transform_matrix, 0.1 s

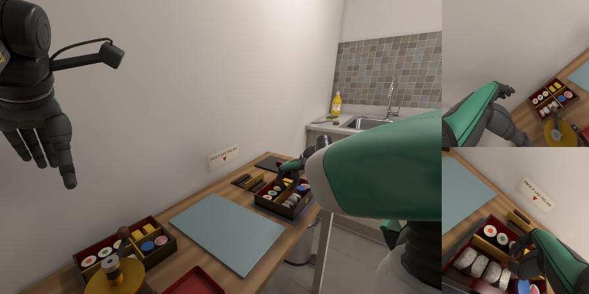R 496 -333 54, 5 -2 -100, 100 7 4, 11, tips 15 34 124, 24 60 126, 7 60 126, -10 39 64, -22 40 57. L 541 301 348, 1 0 -100, -100 0 -1, 96, tips 15 12 123, 21 -106 124, 4 -106 125, -13 -107 122, -28 -104 102. Camera 130 309 488, 71 -61 -34, -66 -75 -5
right matrix: -0.065 0.997 0.046 0.496 0.998 0.067 -0.023 -0.333 -0.026 0.045 -0.999 0.054; gripper: 0.011; thumb: 0.015 0.034 0.124; index: 0.024 0.060 0.126; middle: 0.007 0.060 0.126; ring: -0.010 0.039 0.064; little: -0.022 0.040 0.057
left matrix: -0.001 -1.000 0.008 0.541 -1.000 0.001 0.001 0.301 -0.001 -0.008 -1.000 0.348; gripper: 0.096; thumb: 0.015 0.012 0.123; index: 0.021 -0.106 0.124; middle: 0.004 -0.106 0.125; ring: -0.013 -0.107 0.122; little: -0.028 -0.104 0.102

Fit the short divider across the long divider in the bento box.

right matrix: -0.066 0.997 0.046 0.503 0.998 0.067 -0.023 -0.333 -0.026 0.045 -0.999 0.075; gripper: 0.015; thumb: 0.015 0.032 0.124; index: 0.024 0.062 0.125; middle: 0.007 0.062 0.125; ring: -0.010 0.039 0.065
